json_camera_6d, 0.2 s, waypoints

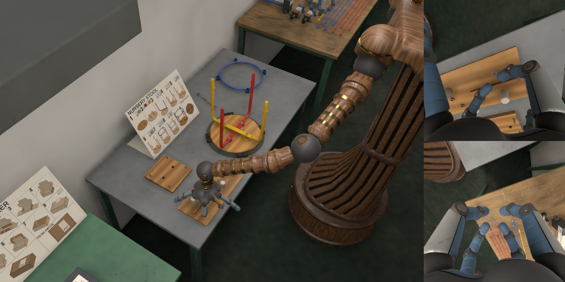R 646 -783 2267, -1 66 75, 13 -75 65, 40, tips 0 -30 179, 30 0 179, 0 30 179, -29 0 178. L -24 307 1774, 0 65 76, -16 75 -65, 22, tips 0 21 163, 146 0 157, 0 -21 163, -145 0 158. Base. Camera 1579, 1 -66 -75
{"right": {"position": [0.646, -0.783, 2.267], "rotation": [-0.992, -0.101, 0.081, 0.129, -0.746, 0.653], "gripper": 0.040, "thumb": [0.000, -0.030, 0.179], "index": [0.030, 0.000, 0.179], "middle": [0.000, 0.030, 0.179], "ring": [-0.029, 0.000, 0.178]}, "left": {"position": [-0.024, 0.307, 1.774], "rotation": [0.988, 0.117, -0.102, -0.155, 0.747, -0.646], "gripper": 0.022, "thumb": [0.000, 0.021, 0.163], "index": [0.146, 0.000, 0.157], "middle": [0.000, -0.021, 0.163], "ring": [-0.145, 0.000, 0.158]}, "base": [0.000, 0.000, 0.000]}

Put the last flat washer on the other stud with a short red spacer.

{"right": {"position": [0.646, -0.783, 2.268], "rotation": [-0.992, -0.101, 0.080, 0.129, -0.745, 0.654], "gripper": 0.040, "thumb": [0.000, -0.030, 0.179], "index": [0.030, 0.000, 0.179], "middle": [0.000, 0.030, 0.178], "ring": [-0.029, 0.000, 0.178]}, "left": {"position": [-0.024, 0.318, 1.787], "rotation": [0.988, 0.117, -0.102, -0.155, 0.747, -0.646], "gripper": 0.022, "thumb": [0.000, 0.021, 0.163], "index": [0.146, 0.000, 0.158], "middle": [0.000, -0.021, 0.163], "ring": [-0.146, 0.000, 0.158]}, "base": [0.000, 0.000, 0.000]}
